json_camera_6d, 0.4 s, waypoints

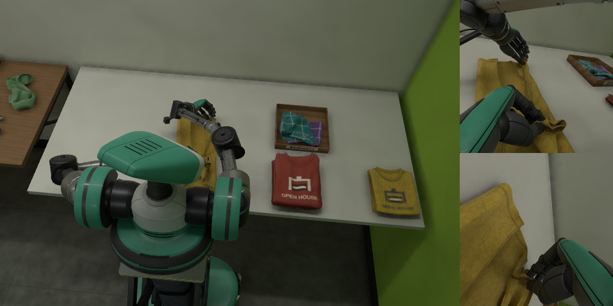R -95 -161 1839, 67 48 57, 4 -78 62, 0, tips 14 33 124, 21 48 125, 3 48 126, -13 47 122, -28 49 109. L -123 39 1682, 74 43 52, -6 80 -59, 0, tips 13 -40 123, 21 -52 126, 4 -54 124, -13 -47 122, -28 -49 109. Base. Camera 2262, 2 -57 -82
{"right": {"position": [-0.095, -0.161, 1.839], "rotation": [-0.743, 0.394, 0.541, 0.036, -0.783, 0.620], "gripper": 0.000, "thumb": [0.014, 0.033, 0.124], "index": [0.021, 0.048, 0.125], "middle": [0.003, 0.048, 0.126], "ring": [-0.013, 0.047, 0.122], "little": [-0.028, 0.049, 0.109]}, "left": {"position": [-0.123, 0.039, 1.682], "rotation": [0.671, -0.408, -0.619, -0.057, 0.804, -0.592], "gripper": 0.000, "thumb": [0.013, -0.040, 0.123], "index": [0.021, -0.052, 0.126], "middle": [0.004, -0.054, 0.124], "ring": [-0.013, -0.047, 0.122], "little": [-0.028, -0.049, 0.109]}, "base": [0.000, 0.000, 0.000]}

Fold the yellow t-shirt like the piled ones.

{"right": {"position": [-0.097, -0.160, 1.841], "rotation": [-0.739, 0.395, 0.546, 0.039, -0.784, 0.620], "gripper": 0.001, "thumb": [0.020, 0.074, 0.103], "index": [0.018, 0.027, 0.113], "middle": [0.005, 0.037, 0.119], "ring": [-0.013, 0.047, 0.122], "little": [-0.028, 0.050, 0.109]}, "left": {"position": [-0.127, 0.041, 1.685], "rotation": [0.664, -0.406, -0.628, -0.061, 0.807, -0.587], "gripper": 0.000, "thumb": [0.021, -0.077, 0.102], "index": [0.018, -0.027, 0.114], "middle": [0.004, -0.045, 0.119], "ring": [-0.013, -0.047, 0.121], "little": [-0.028, -0.049, 0.109]}, "base": [0.000, 0.000, 0.000]}
